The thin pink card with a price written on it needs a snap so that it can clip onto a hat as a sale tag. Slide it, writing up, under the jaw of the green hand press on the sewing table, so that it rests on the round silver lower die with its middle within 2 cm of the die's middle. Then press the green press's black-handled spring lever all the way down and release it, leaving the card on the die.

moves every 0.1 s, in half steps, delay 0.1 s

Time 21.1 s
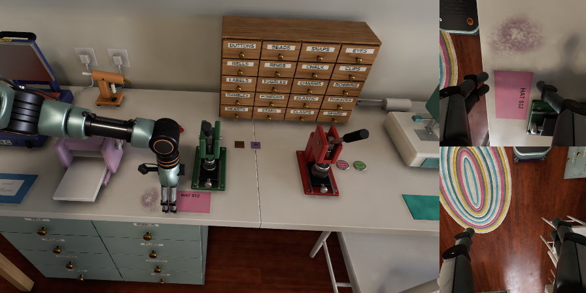C545 R538609193500600500503500600126t500425646i512574647m488574647e462577195 L471683374500600498503502600080t500549645i512452647m488452647e395601369

L499520498
L499514498
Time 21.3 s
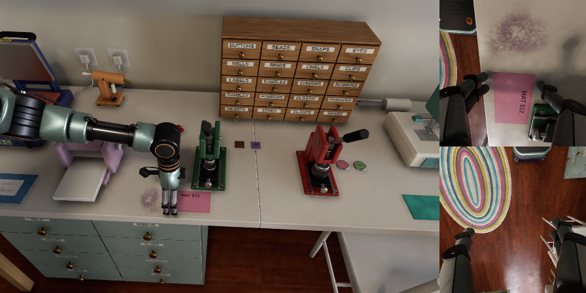C545 R538609193500600500503500600126t500425646i512574647m488574647e462577195 L471685374500600498503502600080t500549645i512451647m488451647e396603367

hold
hold
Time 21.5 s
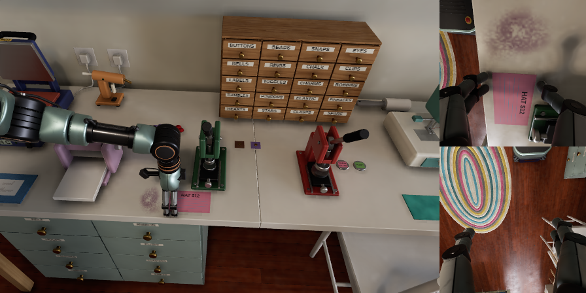C545 R537609192500600500503500600126t500425646i512574647m488574647e462577195 L471686374500600499503501600080t500549645i512452646m488452646e396603366

hold
hold
